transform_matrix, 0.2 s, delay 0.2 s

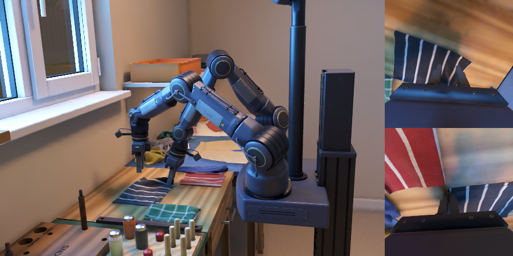R 473 -65 777, 29 2 -96, 4 100 3, 4. L 591 -32 842, 7 1 -100, 20 -98 1, 33. Base. Camera -9 1355 1353, 25 -94 -23, -97 -25 -4
right matrix: -0.957 0.038 0.287 0.473 0.044 0.999 0.017 -0.065 -0.286 0.029 -0.958 0.777; gripper: 0.004
left matrix: 0.977 0.200 0.068 0.591 0.200 -0.980 0.007 -0.032 0.068 0.007 -0.998 0.842; gripper: 0.033
base: 0.000 0.000 0.000

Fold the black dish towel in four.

right matrix: -0.898 0.032 0.439 0.471 0.044 0.999 0.017 -0.065 -0.438 0.034 -0.899 0.777; gripper: 0.006
left matrix: 0.998 0.017 0.068 0.607 0.015 -1.000 0.022 -0.078 0.069 -0.021 -0.997 0.814
